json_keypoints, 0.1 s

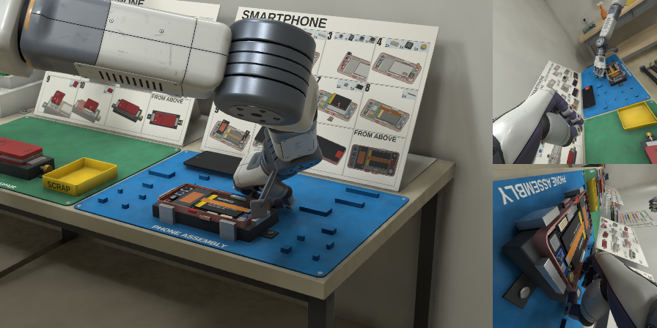R 553 -432 5, 62 -15 -77, 26 97 2, 12, tips 17 28 106, 17 66 108, 6 44 74, -10 40 66, -21 39 60. L 676 9 265, -5 -20 -98, -3 98 -20, 0, tips 14 -39 123, 21 -48 125, 4 -49 124, -12 -51 122, -28 -53 110. Base. Camera -652 -806 561, 88 31 -36, 32 -95 -1
{"right": {"points": [478.7, -413.8, 98.2, 548.6, -447.1, 5.1, 557.0, -416.1, 5.8], "thumb": [17.4, 27.7, 105.9], "index": [17.4, 65.9, 107.8], "middle": [5.9, 43.6, 73.7], "ring": [-9.8, 39.7, 66.3], "little": [-21.0, 38.7, 59.8]}, "left": {"points": [681.6, 33.1, 382.5, 675.4, 18.9, 263.1, 675.9, -0.7, 267.1], "thumb": [13.6, -39.2, 123.2], "index": [21.2, -48.3, 124.9], "middle": [4.2, -49.0, 124.3], "ring": [-12.4, -50.8, 121.8], "little": [-27.9, -52.5, 109.6]}, "base": [0.0, 0.0, 0.000]}

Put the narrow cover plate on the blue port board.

{"right": {"points": [479.1, -413.7, 97.3, 548.9, -447.0, 4.3, 557.3, -415.9, 5.0], "thumb": [17.3, 27.5, 105.9], "index": [17.2, 66.3, 107.2], "middle": [5.9, 43.7, 74.0], "ring": [-9.8, 39.7, 65.5], "little": [-20.8, 38.6, 59.9]}, "left": {"points": [681.5, 33.0, 382.8, 675.3, 18.8, 263.4, 675.8, -0.8, 267.4], "thumb": [14.1, -42.4, 122.3], "index": [21.5, -50.9, 124.8], "middle": [4.2, -48.7, 124.2], "little": [-27.8, -52.5, 109.6]}, "base": [0.1, 0.2, 0.000]}
